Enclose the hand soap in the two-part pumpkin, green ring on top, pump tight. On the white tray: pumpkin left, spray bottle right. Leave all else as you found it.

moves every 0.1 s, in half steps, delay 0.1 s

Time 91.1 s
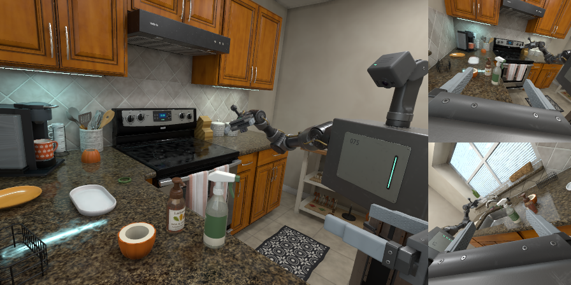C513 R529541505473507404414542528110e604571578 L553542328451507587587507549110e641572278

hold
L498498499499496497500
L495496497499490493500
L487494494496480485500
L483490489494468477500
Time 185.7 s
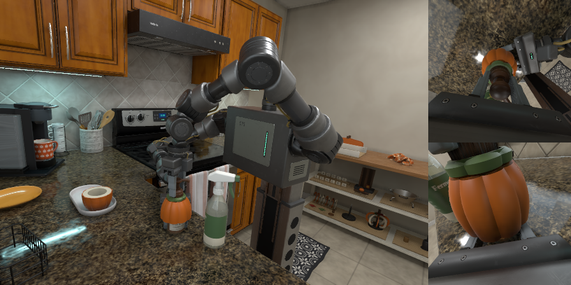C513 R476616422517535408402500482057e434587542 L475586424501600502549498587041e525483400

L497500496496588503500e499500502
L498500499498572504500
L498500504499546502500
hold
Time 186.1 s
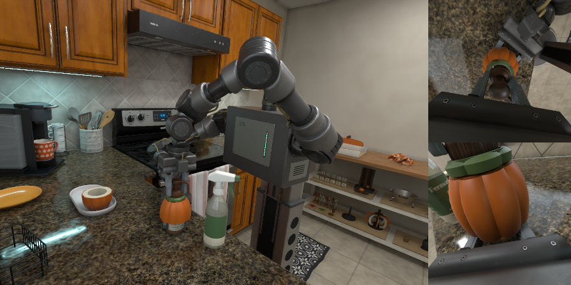C513 R475616422513536408401501487057e434587542 L475586423500600499588501548042e525483401

L499502506505514498500
hold
hold
L502502505
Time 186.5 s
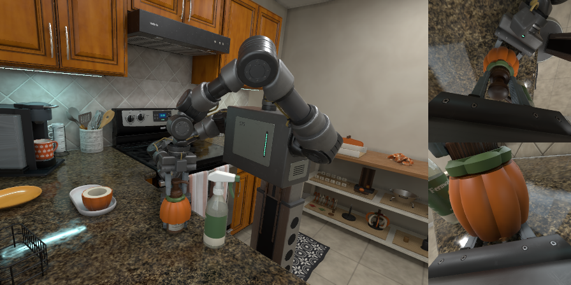C513 R475616422514536408401502486057e434587542 L475586423499600496591502542042e525482403

hold
hold
R506502501498490504533 L502502505508508497528
hold
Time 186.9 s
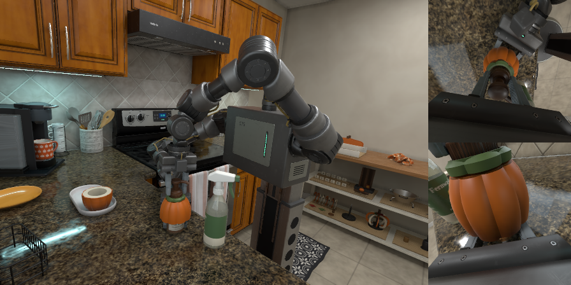C513 R475616422514537408401501486057e434587542 L475586423499600496591502542041e525482403

hold
hold
hold
hold
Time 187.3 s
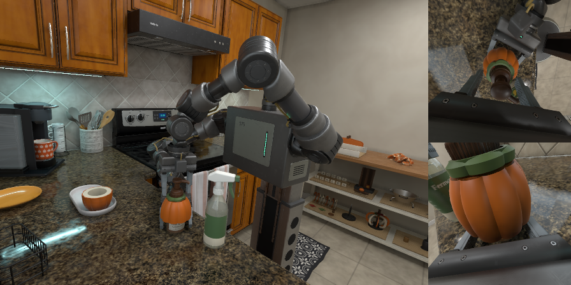C513 R476616422516536408402500483090e434587542 L475586424500600499592500539069e525482402

R500498500
hold
R500498504 L500494500
R497492519 L500478500
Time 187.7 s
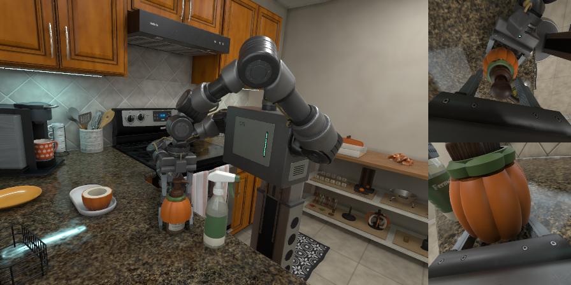C513 R476616422517536408402500482090e433586542 L475586424500600500592500538069e525482401

R493482541 L500456496499498502500
R487468570 L504428488501492503500
R486452585502496501474 L509420473504478504500
R490428578508492502500 L514440445511456510500
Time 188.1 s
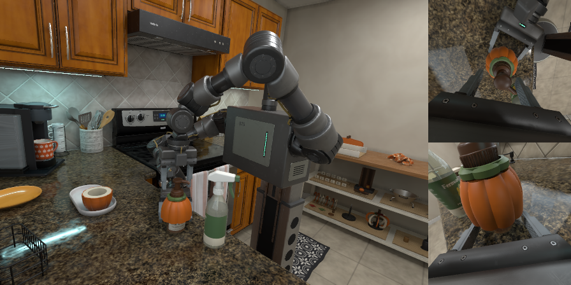C513 R474611432517536408402500481090e431580554 L475576422499600500591501542070e532476400

R496408552515486505500 L523474415513438513500
R500394522521480508500e454358486 L525496392516424517500
R502388505522478509500e458344463 L528502382517418520500
R504384502525478508500 L529500385516416522500
